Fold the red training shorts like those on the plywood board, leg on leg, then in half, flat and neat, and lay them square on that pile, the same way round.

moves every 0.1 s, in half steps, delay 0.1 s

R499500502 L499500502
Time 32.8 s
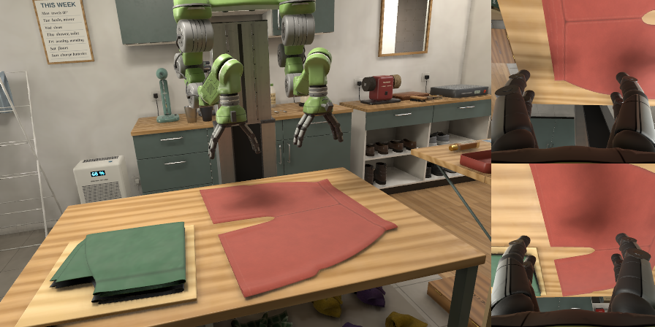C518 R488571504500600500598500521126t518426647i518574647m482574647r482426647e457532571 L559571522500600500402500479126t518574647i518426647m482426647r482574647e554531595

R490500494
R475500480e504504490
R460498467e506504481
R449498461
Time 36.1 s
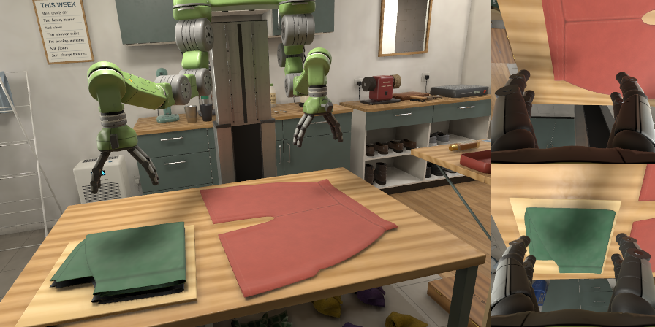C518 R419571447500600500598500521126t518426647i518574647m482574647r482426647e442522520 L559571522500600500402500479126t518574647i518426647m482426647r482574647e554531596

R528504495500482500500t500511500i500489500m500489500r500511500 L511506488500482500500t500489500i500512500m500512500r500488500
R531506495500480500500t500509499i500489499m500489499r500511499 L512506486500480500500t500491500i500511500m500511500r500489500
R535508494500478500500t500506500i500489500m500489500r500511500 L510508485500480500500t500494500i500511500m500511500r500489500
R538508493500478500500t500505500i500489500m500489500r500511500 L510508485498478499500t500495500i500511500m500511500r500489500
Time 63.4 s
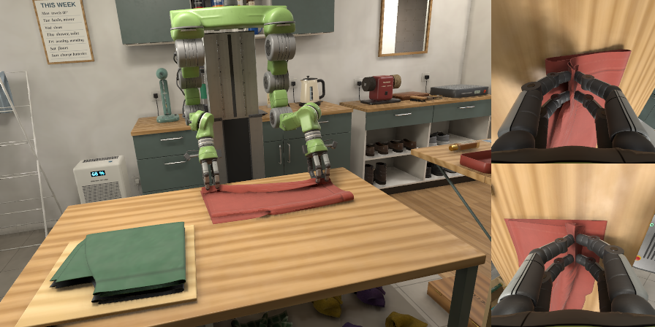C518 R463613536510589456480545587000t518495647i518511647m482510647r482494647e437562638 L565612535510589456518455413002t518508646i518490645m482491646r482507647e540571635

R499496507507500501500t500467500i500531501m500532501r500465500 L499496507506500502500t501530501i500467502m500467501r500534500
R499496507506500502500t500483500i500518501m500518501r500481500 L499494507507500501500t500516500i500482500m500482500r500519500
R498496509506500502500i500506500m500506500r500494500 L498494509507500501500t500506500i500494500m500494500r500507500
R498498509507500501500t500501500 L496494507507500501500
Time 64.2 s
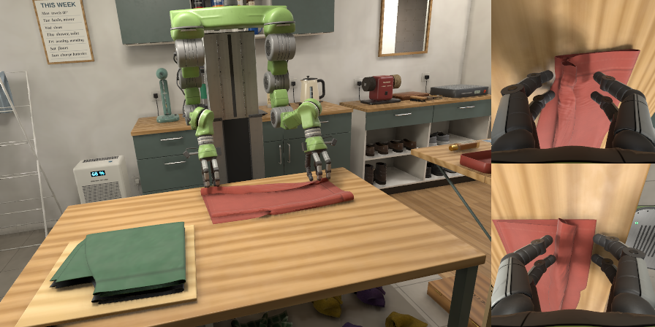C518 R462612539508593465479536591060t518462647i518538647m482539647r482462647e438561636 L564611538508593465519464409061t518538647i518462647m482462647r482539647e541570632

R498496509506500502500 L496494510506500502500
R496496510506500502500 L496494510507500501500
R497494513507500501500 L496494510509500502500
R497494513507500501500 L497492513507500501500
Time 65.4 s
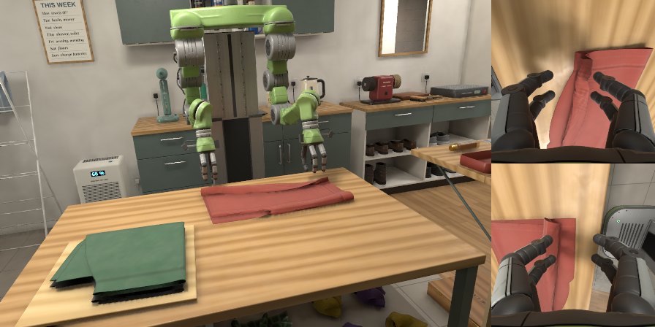C518 R460607548505597476478525594060t518462647i518538647m482539647r482462647e438561636 L561605547505597476520475405061t518538647i518462647m482462647r482538646e541567633

R500468497503500500500 L500470500503500500500
R500464497 L500464500
R502460494502500501500 L500460500503500500500
R502454491503500503500 L501456498
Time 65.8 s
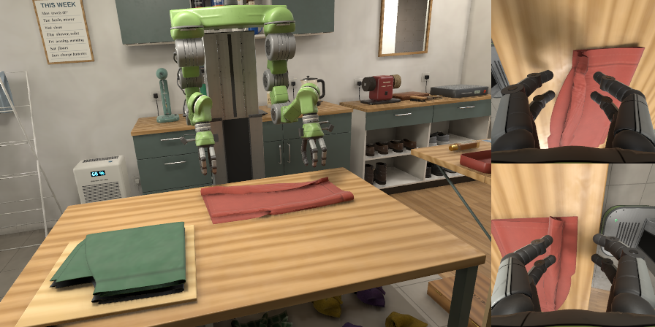C518 R460600547505597477478523595060t518462647i518538647m482539647r482462647e439560634 L561599546505597477520477405061t518538647i518462647m482462647r482538646e541565630

R503450487 L501452496502500501500
R505452486503500500500 L502452494503500503500
R504470490 L501468496
R501488498
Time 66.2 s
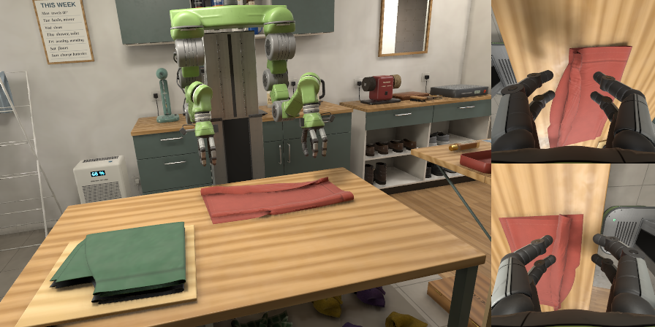C518 R460590545504598479478521595060t518462647i518538647m482539647r482462647e440557627 L562589546504598479521479404060t518538647i518462647m482462647r482538646e542561626

hold
hold
R525510477503500500500t500503500i500497500m500497500r500503500 L487510478503500500500t500497500i500503500m500503500r500497500
R554520451507500501500t500508500i500492500m500492500r500508500 L477522453507500501500t500492500i500508500m500508500r500492500
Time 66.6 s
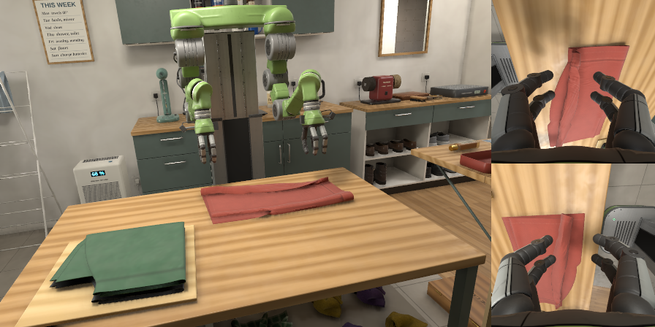C518 R461589544504598480478521595060t518462647i518538647m482539647r482462647e441557623 L561588545504598480521479404060t518538647i518462647m482462647r482538646e543560623

R563524441509500502500t500512500i500488500m500488500r500512500 L474528442510500501500t500488500i500512500m500512500r500488500
R560524444507502501500t500512500i500488500m500488500r500512500 L474526445507500501500t500488500i500512500m500512500r500488500
R555524450507502501500t500504499i500495499m500494499r500505499 L476526452506500502500t500496499i500505499m500505499r500495499
R551522457507500501500t500511496i500484495m500483495r500516495 L476524460506500502500t500489496i500517495m500517495r500484495
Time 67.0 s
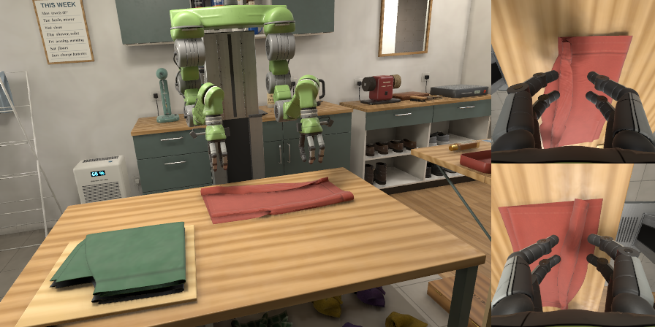C518 R473594533503599486478515597039t518473647i518528647m482529647r482472647e445558610 L556593534504599486521485403039t518527647i518472647m482472647r482528647e544560614

R544522462507500501500t500502500i500497500m500497500r500503500 L479524466507500501500t500498500i500503500m500503500r500497500
R539524465506500500500t500507499i500491498m500491498r500509498 L481526467507500501500t500493499i500509498m500509498r500491498
R533526468506500500500t500497502i500504502m500505502r500496502 L484526470506500502500t500503502i500495502m500495502r500504502
R531526471507502501500 L484526475506500502500
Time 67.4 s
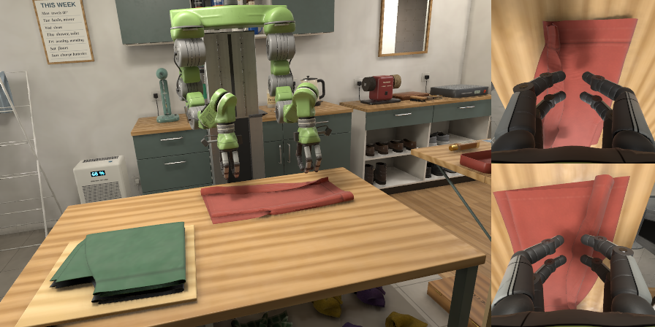C518 R483599524502600492479509597024t518479645i518520645m482520645r482480645e451558597 L552599526502600492521492403024t518521646i518481645m482480645r482520645e543560604

R527528476506502500500r500495502 L486528480506500502500
R523530477503500500500 L487530481504500501500i500498501m500498501r500502501
R517532480503500500500 L488532484504500501500
R515532483504500501500 L489532488
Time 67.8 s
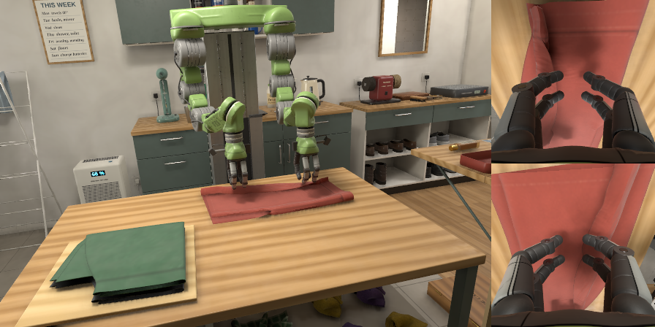C518 R489606518501600496479504598029t518477646i518522646m482523646r482477646e455559589 L549606521501600497521497402030t518523646i518477646m482477646r482522646e543559598

R512528489504500501500 L492528491502500501500
R509522492503500500500 L494524495503500503500
R504518498 L497518500
R500514503 L499512502500500500500
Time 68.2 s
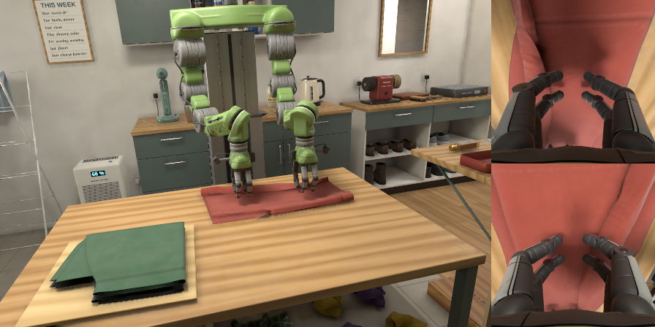C518 R492612515500600500479500598029t518477646i518523646m482523646r482477647e458559584 L547612518500600500521500402030t518523647i518477647m482477647r482523646e543560595

R498510506 L499508504
R499506507 L499506507
R498502511 L498502511
R497500513 L498500514
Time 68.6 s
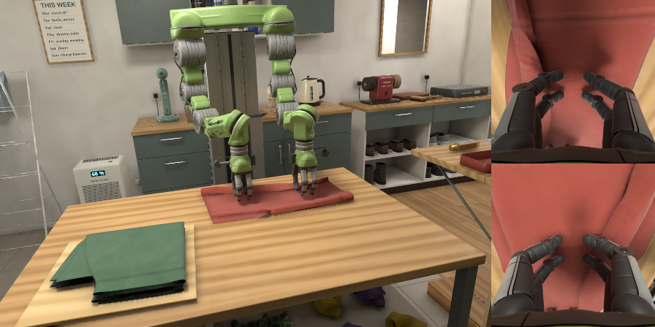C518 R491615516500600500479500598029t518477646i518523646m482523646r482477647e458560585 L547615519500600500521500402030t518523647i518477647m482477647r482523646e543561595

R495498517 L497498516
R496498520 L497498519
R494500522 L496498520
R496498520 L496500523
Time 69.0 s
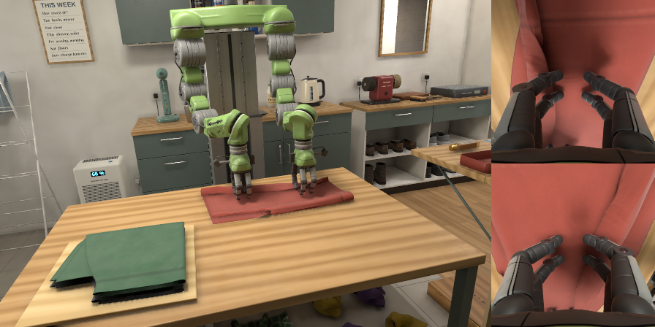C518 R491615519500600500479500598029t518477646i518523646m482523646r482477647e456561588 L547615521500600500521500402030t518523647i518477647m482477647r482523646e543562598

R496500523 L496500523
R494498524 L497500524
R493500529 L496500526
R493500529 L495500527
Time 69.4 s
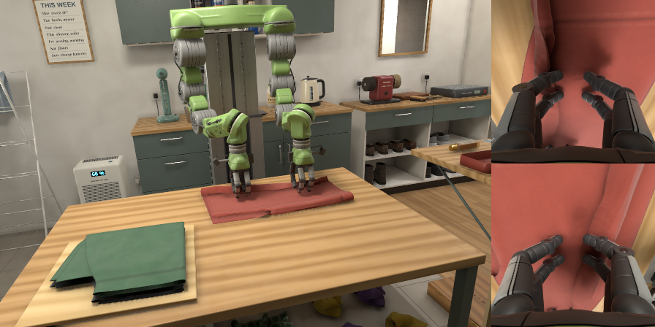C518 R490615524500600500479500598029t518477646i518523646m482523646r482477647e454562593 L546615527500600500521500402030t518523647i518477647m482477647r482523646e542563604

R493500529 L493498529
R493500529 L495498527
R494500532 L496500529
R494500532 L495500530
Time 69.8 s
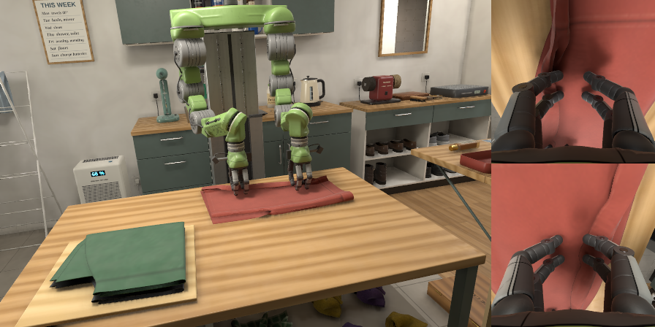C518 R488615530500600500479500598029t518477646i518523646m482523646r482477647e452563597 L545615532500600500521500402030t518523647i518477647m482477647r482523646e542564608

R494500532 L494500532
R494500532 L493500529
R496500520 L497500519
hold
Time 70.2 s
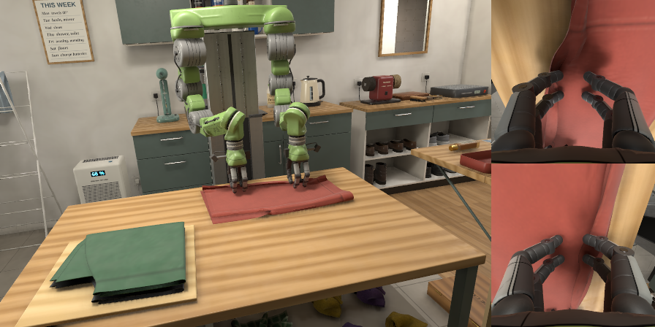C518 R487615536500600500479500598029t518477646i518523646m482523646r482477647e449564603 L544615538500600500521500402030t518523647i518477647m482477647r482523646e541566614

hold
hold
hold
hold
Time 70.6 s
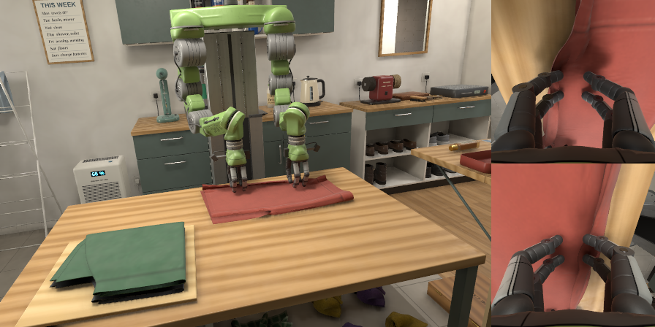C518 R487615537500600500479500598029t518477646i518523646m482523646r482477647e449564603 L544615539500600500521500402030t518523647i518477647m482477647r482523646e541566615

R499496504 L497498503
hold
hold
hold
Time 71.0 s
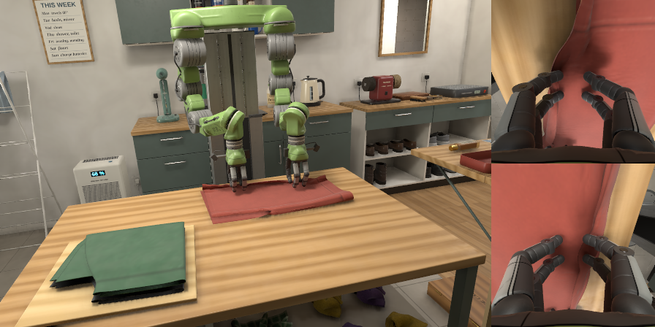C518 R487615537500600500479500598029t518477646i518523646m482523646r482477647e449564603 L543615539500600500521500402030t518523647i518477647m482477647r482523646e541566615

R498500514 L498500514
R495500527 L496500526
R492500533 L495498533
R492500533 L495498533
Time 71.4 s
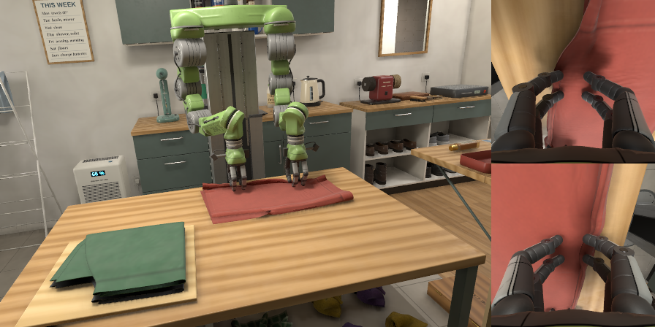C518 R486615541500600500479500598029t518477646i518522646m482523646r482477647e447564607 L543615543500600500521500402030t518523647i518477647m482477647r482523646e541566619

R492500533i500501501 L495500530
R494500532 L495500527
R495500527 L495500527
R495500527 L495500527
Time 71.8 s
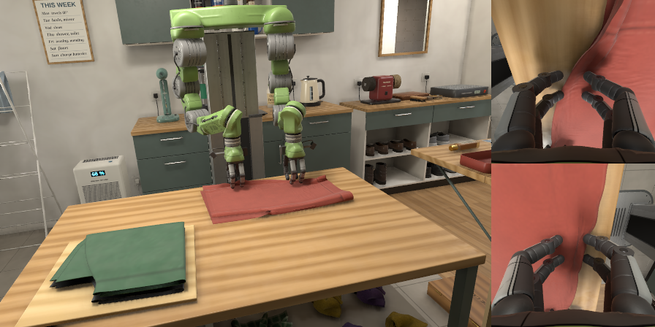C518 R485615547500600500479500598030t518477646i518523647m482523646r482477647e445564611 L542615548500600500521500402030t518523647i518477647m482477647r482523646e541567623

R493500529 L495500527
R495500527 L496500526
R494500524 L496500523
R494500522 L496500520
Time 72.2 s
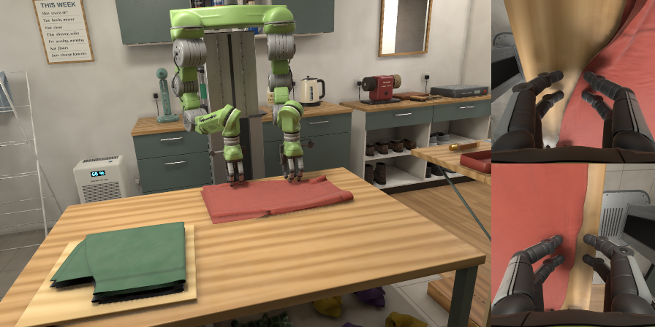C518 R484615552500600500479501598030t518477646i518524647m482523646r482477647e442564616 L541615553500600500521500402030t518523647i518477647m482477647r482523646e541567629

R496500520 L496500520
R497500519 L497500519
R497500519 L497498516
R497496516 L498496514
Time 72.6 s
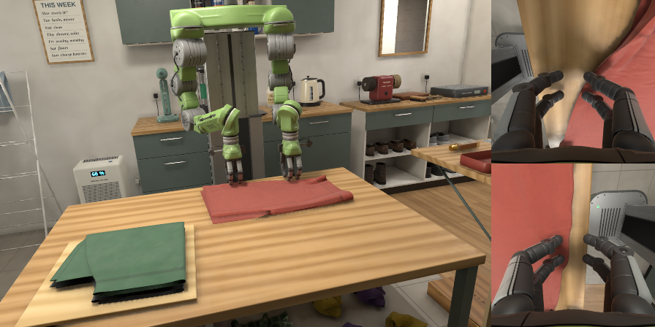C518 R483615556500600500479500598030t518477646i518524647m482523646r482477647e439564619 L540615557500600500521500402030t518523647i518477647m482477647r482523646e541567633

R496482507 L508482507498500499500
R496466499498500499500 L518468500
R492452493496500499500 L527454497497500500500
R490444494 L531444495496500499500
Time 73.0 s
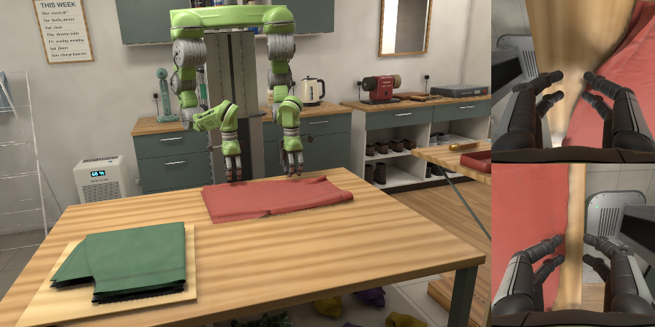C518 R482610557501600499479501598030t518477646i518524647m482523646r482477647e438563620 L542611558500600499521499402030t518523647i518477647m482477647r482523646e541566634

R491440492497500500500 L532440494
R491440492496500499500 L532440494497500497500
R492448493 L528448495496500499500
R493460496497500500500 L522458496
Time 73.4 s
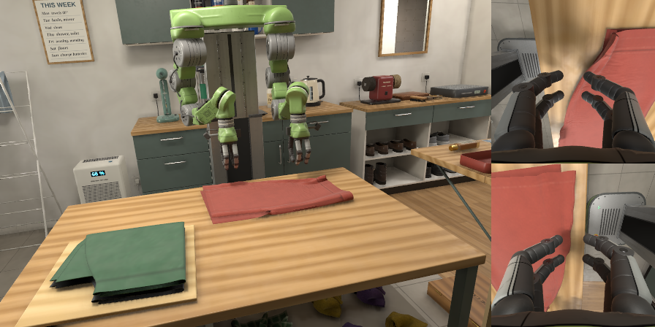C518 R480598555502600496479505598030t518477646i518523647m482523646r482477647e439558620 L549598557501600495521495402030t518523647i518477647m482477647r482523646e541561632

R496478499 L514476499
R500492500
hold
hold
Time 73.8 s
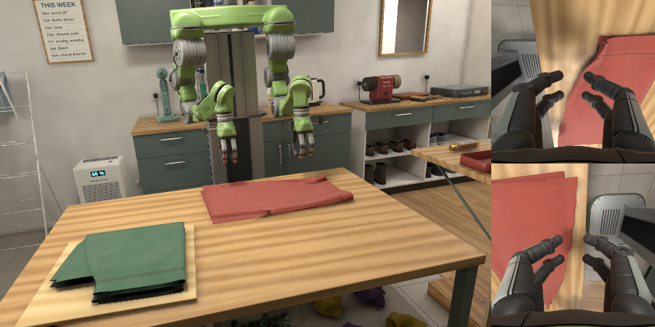C518 R479594555501600495479505598030t518477646i518523647m482523646r482477647e439556620 L552594556501600495521495402030t518523647i518477647m482477647r482523646e541558631

R499500502 L515502476
L534506452
L540508445503500500500
L539512446
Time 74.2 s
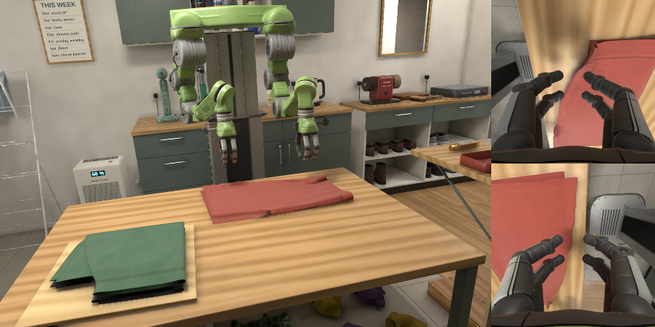C518 R479594555501600495479505598030t518477646i518523647m482523646r482477647e439556619 L558595548501600496521496402030t518523647i518477647m482477647r482523646e543558622

L534514450
L530514454500500500500
L526516459502500501500
L523518462
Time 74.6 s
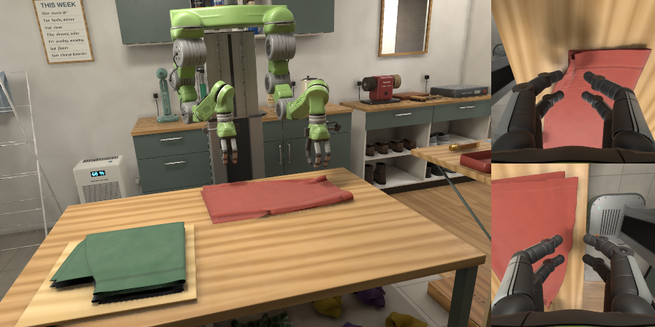C518 R479594555501600495479505598030t518477646i518523647m482523646r482477647e439556619 L564598539500600498521498402030t518523647i518477647m482477647r482523646e545558613

L519522463500500500500
L518526465
L515534465
L514536469500500500500
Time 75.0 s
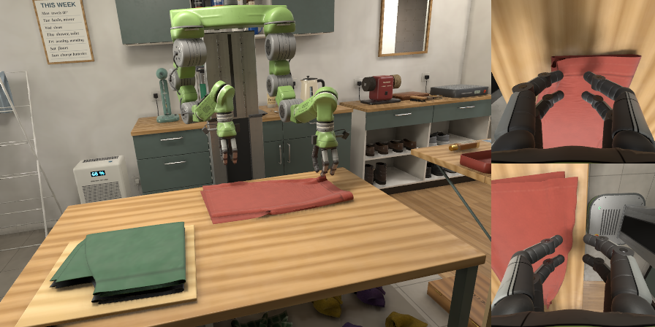C518 R479594555501600495479505598030t518477646i518523647m482523646r482477647e439556620 L568604530500600499521499402030t518523647i518477647m482477647r482523646e548558604

L510534477
L508530485500500500500
L505524494
L503518500
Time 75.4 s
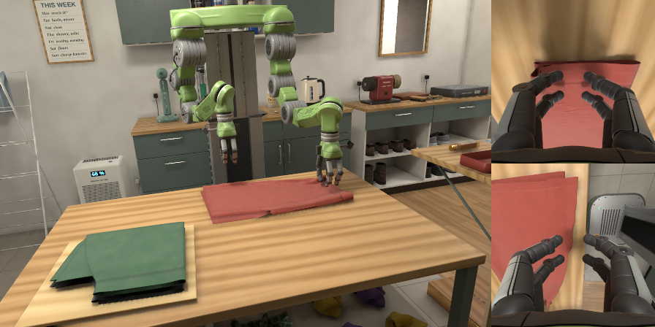C518 R479594555501600495479505598030t518477646i518523647m482523646r482477647e439556620 L570611526499600500521501402030t518523647i518477647m482477647r482523646e550559599

L499514504
L499510507
L498506511
L497502513
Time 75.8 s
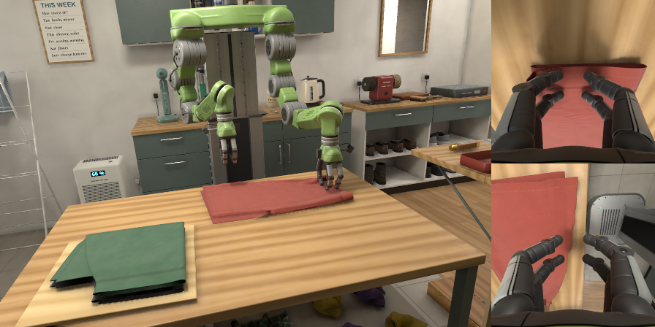C518 R479594555501600495479505598030t518477646i518523647m482523646r482477647e439556620 L570614526499600500521500402030t518523647i518477647m482477647r482523646e550561600

L497500516
L497498519
L496498520
L496498520
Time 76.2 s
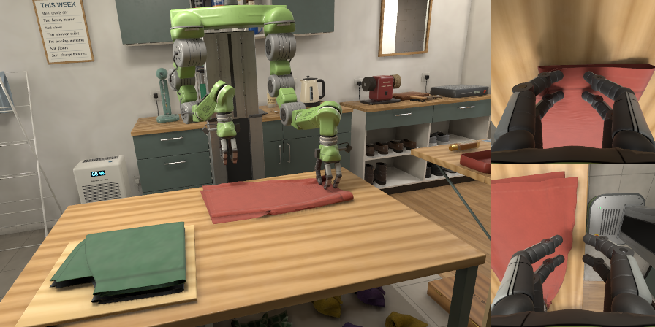C518 R479594555501600495479505598030t518477646i518523647m482523646r482477647e439556620 L570615530499600500521500402030t518523647i518477647m482477647r482523646e549562603

L496500523
L497500524
L496500526
L495498527
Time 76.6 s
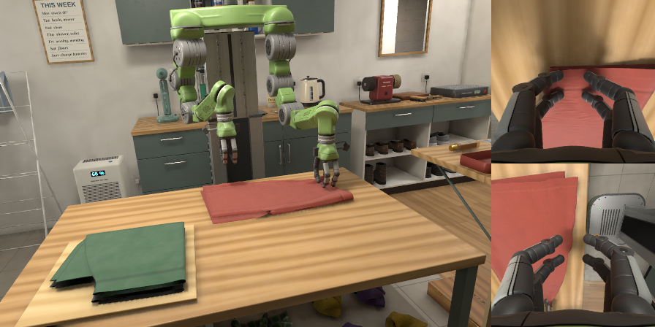C518 R479594555501600495479505598030t518477646i518523647m482523646r482477647e439556620 L569615534500600500521500402030t518523647i518477647m482477647r482523646e548563607

L495500527
L495500530
L495500530
L496500529
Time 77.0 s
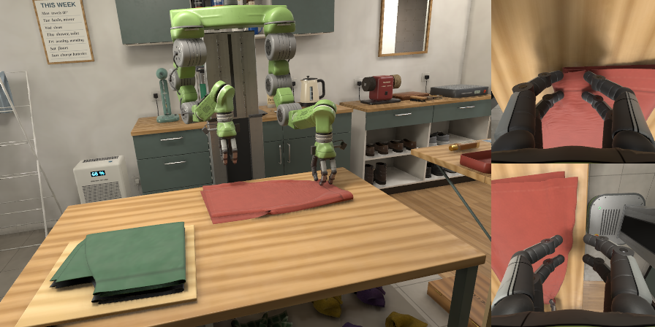C518 R479594555501600495479505598030t518477646i518523647m482523646r482477647e439556620 L568615540499600500521500402030t518523647i518477647m482477647r482523646e547564613

L495500527501500498500
L495500527
L495500527
L495498527
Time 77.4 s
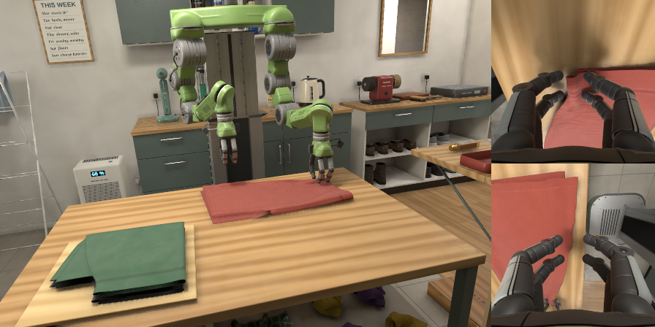C518 R479594555501600495479505598030t518477646i518523647m482523646r482477647e439556619 L567615546500600500521500402030t518523647i518477647m482477647r482523646e545565618

L495500527
L496500526
L497500524
L496500523
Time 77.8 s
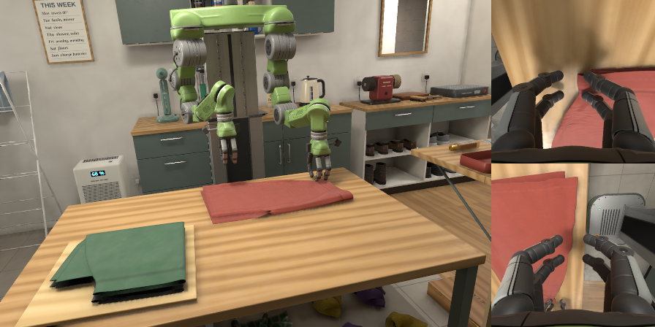C518 R479594555501600495479505598030t518477646i518523647m482523646r482477647e439556619 L566615551500600500521500402030t518523647i518477647m482477647r482523646e544565623

L496500520
L497498519
L498500517
L498496514
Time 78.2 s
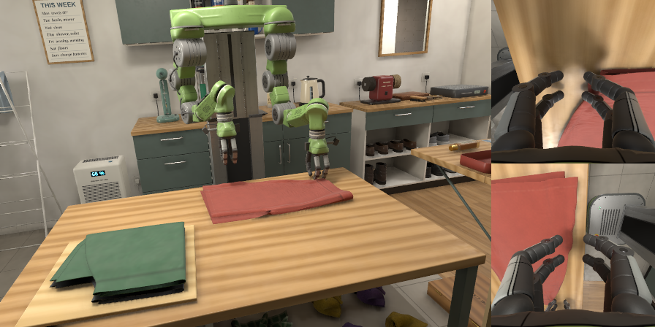C518 R479594555501600495479505598030t518477646i518523647m482523646r482477647e439556619 L566615555500600500521500402030t518523647i518477647m482477647r482523646e543565627

L503482508500504500500
Re500502500 L513464503500508500500e502478494
L521446500500510500500
L525436498500512500500
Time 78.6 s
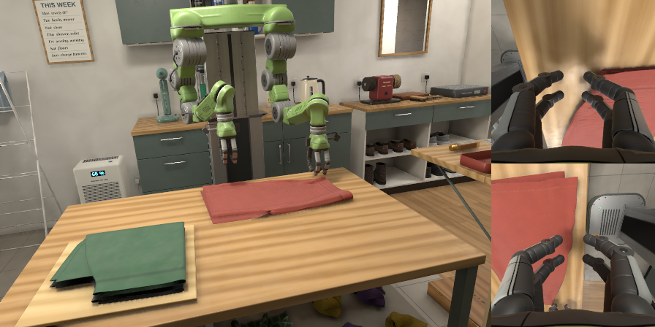C518 R479594555501600495479505598030t518477646i518523647m482523646r482477647e439556619 L567609556500600500517500401030t518523647i518477647m482477647r482523646e542563628

L525434498500514500500
L525434498500514500500
L523444501500512500500
L517454502500510500500
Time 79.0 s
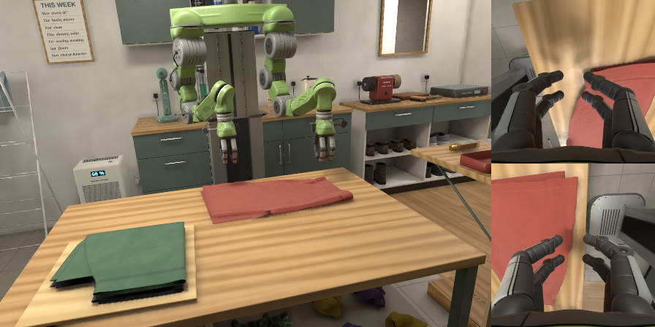C518 R479594555501600495479505598030t518477646i518523647m482523646r482477647e439556619 L573596556500600499507499400030t518523647i518477647m482477647r482523646e544556624

L510472501
hold
hold
hold
R526498501500510500500t500497500i500502500m500503500r500497500 L519496506t500503500i500497500m500497500r500503500
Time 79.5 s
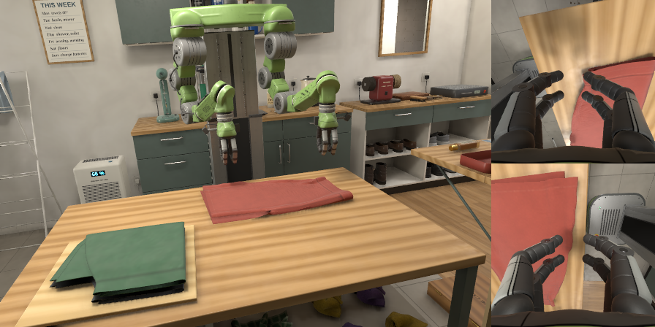C518 R479594555501600495479505598030t518477646i518523647m482523646r482477647e439556619 L575591556500600500504500400030t518523647i518477647m482477647r482523646e545552623

R550496501500522500500t500491500i500508500m500508500r500491500 L542492510500502500500t500508500i500491500m500491500r500509500
R558494501502526501500t500488500i500512500m500512500r500488500 L550490510t500513500i500486500m500486500r500514500
R558496501502526501500 L550490510t500512500i500488500m500488500r500513500
R558496501500526500500 L547488510i500492500m500492500r500508500
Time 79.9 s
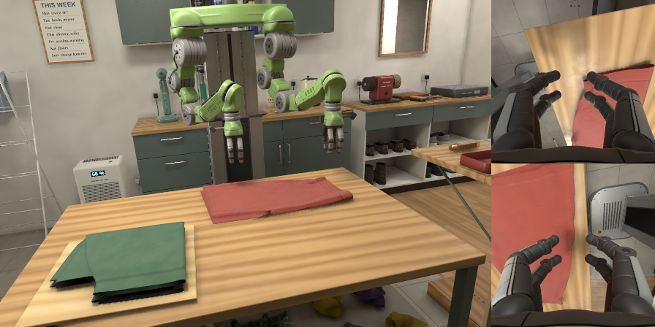C518 R489593554500600495494505600048t518467647i518532647m482532647r482468647e444557612 L583590557499600500503500400049t518533647i518468647m482468647r482532647e548550621

R557496502500526500500 L545488510501502498500
R554496502501526498500 L542490510
R554498502501526498500 L542490510
R554498502501526498500 L539490510
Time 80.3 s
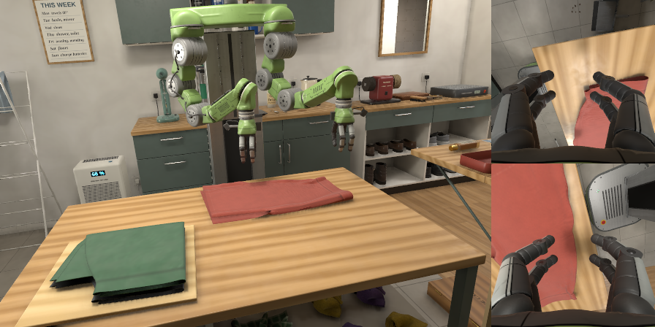C518 R500593554498600496512504599054t518465646i518535647m482535646r482465647e449557607 L592588559500600500502500400059t518538647i518463647m482462647r482538647e550548619

R552498501503526500500 L537492509498502499500
R551496500500526500500 L536492508
R551498502500526500500 L534492506
R551498502501526498500 L532492506
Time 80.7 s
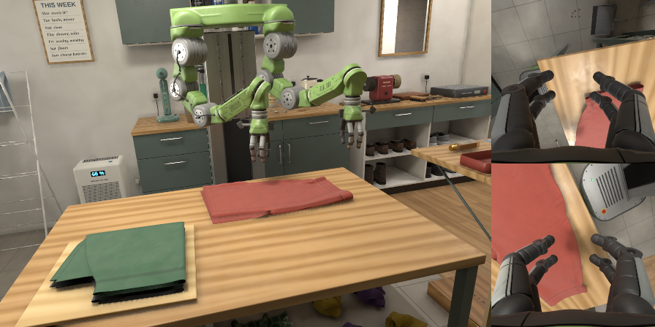C518 R512593554497600497531503595055t518465646i518535647m482535646r482465647e457557601 L601586561500600500501500400060t518538647i518462647m482462647r482538647e554547617

R550498501501524498500 L529494507500502500500
R547498501500524500500 L526494507
R547498501500526500500 L524494506
R546498503500526500500 L523494504
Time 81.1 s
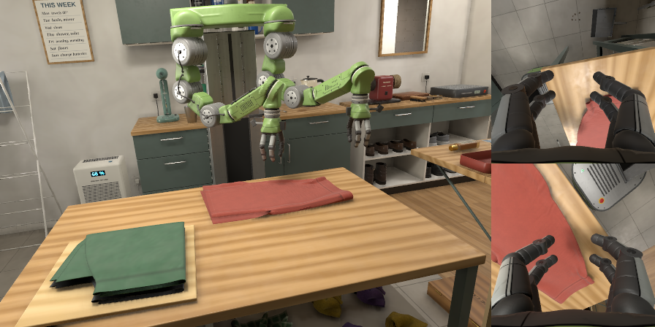C518 R523593555496600499548503587055t518465646i518535647m482535646r482465647e466556597 L608585562499600500500500400060t518538647i518462647m482462647r482538647e557545615

R546500503500526500500 L520496504500502500500e510486495
R546502503497524500500 L519496506
R544504501497524500500 L520496504500502497500
R543504503497524500500 L520496504500502497500
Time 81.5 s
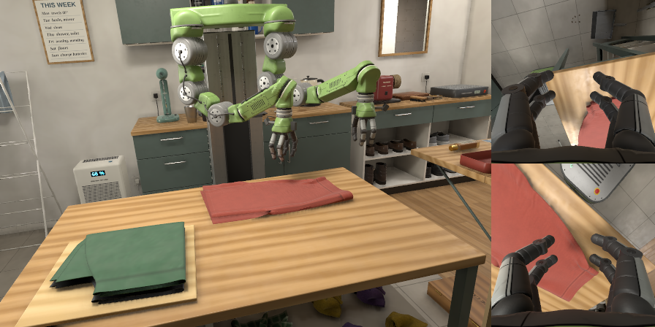C518 R534593555495600499564504576055t518465646i518535647m482535646r482465647e475556593 L613585563499600500499500400060t518538647i518462647m482462647r482538647e560543614

R543506503497524500500 L519496503
R543508503497524500500 L516496503500502500500
R541508502497524500500 L516496503
R541510502497524500500 L516496503500502500500
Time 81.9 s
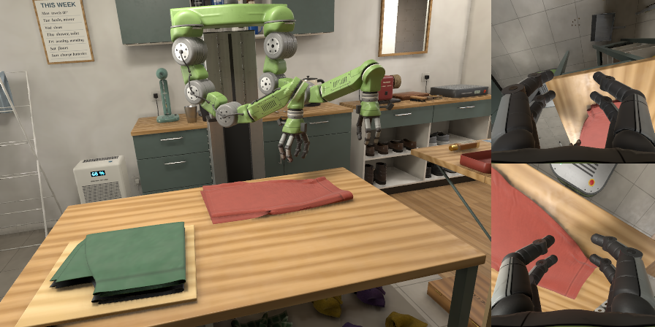C518 R544595555493600498577506563055t518465646i518535647m482535646r482465647e483556591 L617584563500600500498500400060t518538647i518462647m482462647r482538647e562542613

R540512503497524500500 L514496502
R539512505497526500500 L513496503
R539512505497526500500 L510496504500502500500
R540514503497524500500 L509496502
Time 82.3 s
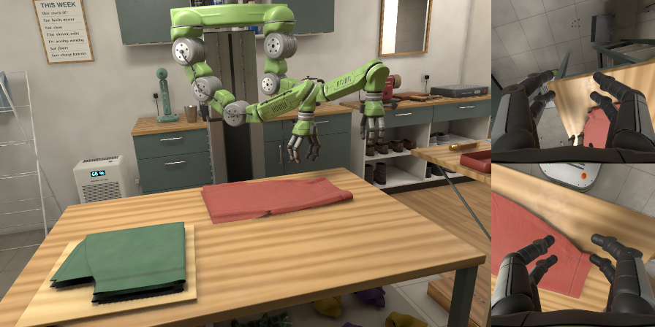C518 R553598555491600498588509547055t518465646i518535647m482535646r482465647e491555589 L621584563500600500497500400060t518538647i518462647m482462647r482538647e565541612

R537514503497524500500 L509498502498502499500
R537514503497524500500 L507498501498502499500
R534514503497524500500 L504498501
R519508503
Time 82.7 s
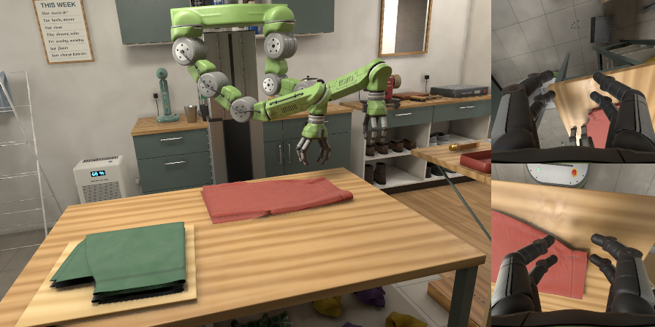C518 R562601556489599498595511531055t518465646i518535647m482535646r482465647e498551588 L623584563500600500495500400060t518538647i518462647m482462647r482538647e566541611

L499498502
R496498502500500497500
hold
R497498500
